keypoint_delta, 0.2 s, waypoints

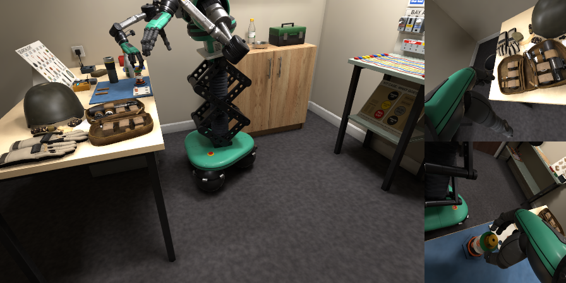R -463 336 1482, -1 100 1, 83 1 -56, 42, tips 15 18 124, 24 76 125, 6 75 125, -10 40 66, -22 39 59. L -229 176 1039, 0 100 -1, 69 1 73, 96, tips 15 12 123, 21 -106 124, 4 -106 125, -12 -107 122, -28 -104 102. Base. Camera 1207, -3 51 86, 100 5 0

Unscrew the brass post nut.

R502498501522501524478500474t500500500i500500500m500500500r500500500l501500500 L500499500500501500500500500 B500500500
